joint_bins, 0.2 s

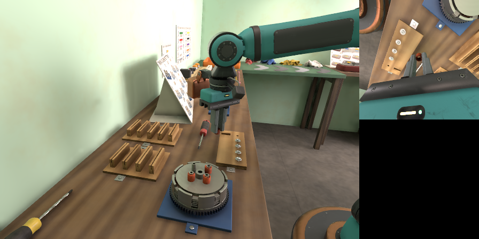R joints -17 0 100 -1 80 55, 626 169 103, 0 -1 -100, 61 79 -1, 16. Camera 532 744 371, 32 -86 -39, -93 -36 1

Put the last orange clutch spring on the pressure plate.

113 136 116 128 133 143 0
